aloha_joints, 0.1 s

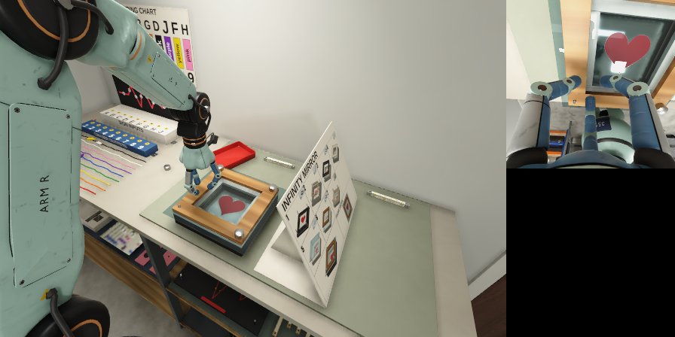R joints 19 14 112 4 46 126, 399 -142 963, 0 0 -100, -85 -53 0, 34, tips 0 -25 147, 21 12 146, -22 12 146. Torso joints 255. Base. Camera -147 -245 1445, 79 -8 -61, -7 -100 3
[0.336, 0.251, 1.948, 0.072, 0.799, 2.201, 0.24, 0.000, -0.025, 0.147, 0.021, 0.012, 0.146, -0.022, 0.012, 0.146, 0.255, 0.000, 0.000, 0.000]

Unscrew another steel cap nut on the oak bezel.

[0.438, 0.187, 2.039, 0.079, 0.782, 2.521, 0.24, 0.000, -0.025, 0.146, 0.021, 0.013, 0.147, -0.022, 0.012, 0.146, 0.255, 0.000, 0.000, 0.000]
